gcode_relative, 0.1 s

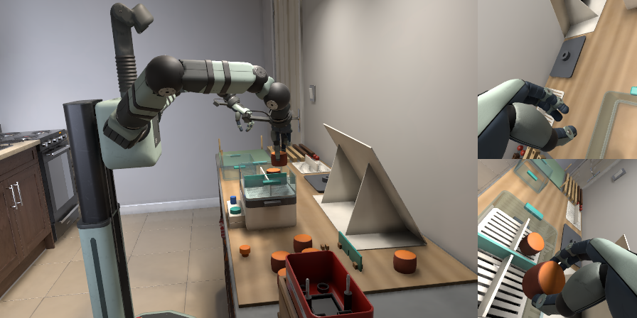R 515 -265 223, 0 0 -100, 34 94 0, 41, tips 13 12 105, 21 66 105, 5 66 105, -9 36 48. L 471 301 218, 1 0 -100, -87 49 -1, 16, tips 13 -25 104, 20 -54 105, 5 -53 105, -8 -34 55. Base. Camera 319 -1288 462, 7 97 -23, 99 -9 -6

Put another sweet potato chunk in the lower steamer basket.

T1 G91 G1 X0.6 Y-0.8 Z-0.5 A0.0 B0.0 C0.0 S26.6
T2 G91 G1 X0.6 Y-0.8 Z-0.1 A0.0 B0.0 C0.0 S16.4
